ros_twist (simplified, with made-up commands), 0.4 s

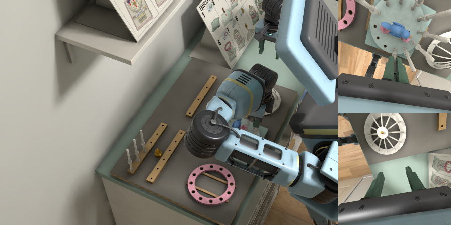R 416 -252 978, 0 0 -100, 100 1 0, 52. L 344 28 935, 0 0 -100, 16 -99 0, 6. Base. Camera 41 997 2196, 35 -53 -77, -87 -49 -6

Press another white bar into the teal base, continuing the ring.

right_twist: {linear: {x: 0.000, y: 0.000, z: 0.000}, angular: {x: 0.00, y: 0.00, z: 0.00}}
right_gripper: {position: 0.052}
left_twist: {linear: {x: 0.000, y: 0.000, z: -0.002}, angular: {x: -0.01, y: 0.02, z: 0.00}}
left_gripper: {position: 0.021}
cmd_vel: {linear: {x: 0.000, y: 0.000}, angular: {z: 0.000}}
